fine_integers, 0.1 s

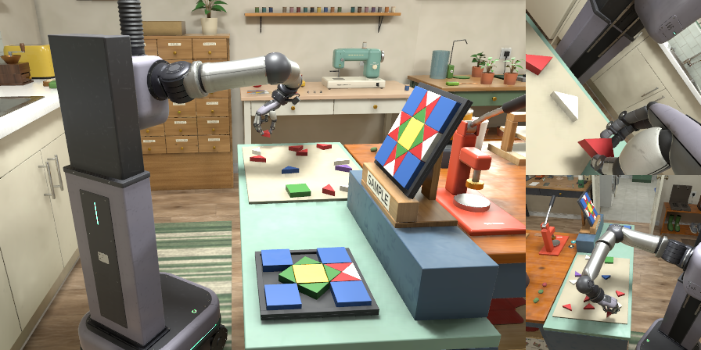R 390 -261 870, 0 0 -100, -61 79 0, 18, tips 13 23 104, 20 53 105, 5 54 105, -8 34 49. Base. Camera -886 -1015 1269, 80 48 -36, 51 -86 0
39023,-26089,87042,-10162,29698,-27,1771,1279,2305,10424,2024,5262,10515,512,5409,10505,-845,3393,4907,0,0,0

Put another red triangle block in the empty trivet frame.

39734,-24251,88042,-11453,29242,-7,318,1351,3381,10157,1901,4663,10337,505,4892,10316,-846,3443,4802,3,10,0
